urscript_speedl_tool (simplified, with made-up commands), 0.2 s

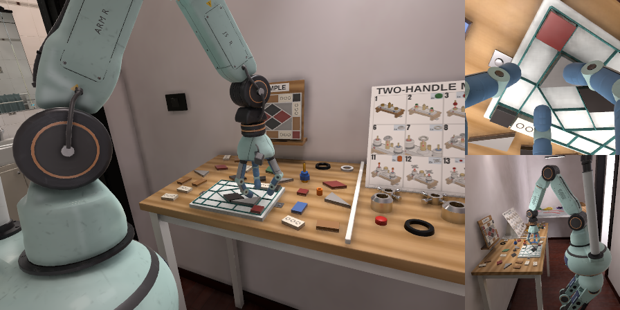R 37 294 612, 1 100 1, -88 0 48, 44, tips 0 -30 147, 26 15 146, -26 15 146. Base. Camera 348, -3 30 95, 99 11 0

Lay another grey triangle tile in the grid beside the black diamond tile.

speedl(in_tool([-0.055, -0.108, -0.019, 0.01, -0.01, 0.70]), a=5)
rq_move(176)
set_thumb([0.000, 0.000, 0.000])
set_index([0.000, 0.000, 0.000])
set_middle([0.000, 0.000, 0.000])
set_base([0.000, 0.000, 0.00])
